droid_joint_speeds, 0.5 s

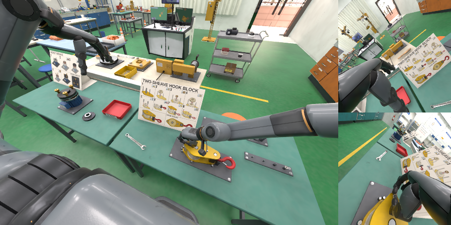R joints 103 37 -130 104 -38 0 139, 432 64 870, -1 0 -100, 29 96 0, 3, tips 16 31 107, 25 57 109, 6 44 64, -13 41 57. L joints -16 79 59 124 91 -97 22, 405 451 1246, 0 0 -100, -100 0 0, 96, tips 17 13 122, 29 -106 123, 6 -107 125, -18 -107 121. Torso joints 681. Base. Camera 123 32 1436, 63 27 -73, 40 -92 0

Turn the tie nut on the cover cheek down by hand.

[-0.67, -0.15, 0.84, -0.79, -0.09, 1.71, -1.79, 0.84, 0.002, -0.013, 0.001, 0.002, 0.020, 0.000, 0.000, -0.001, 0.014, 0.000, -0.002, 0.012, 0.00, -0.01, 0.00, 0.00, 0.00, 0.00, -0.01, 0.00, 0.000, 0.000, 0.000, 0.000, 0.000, 0.000, 0.000, 0.000, 0.000, 0.000, 0.000, 0.000, 0.000, 0.000, 0.000, 0.000]
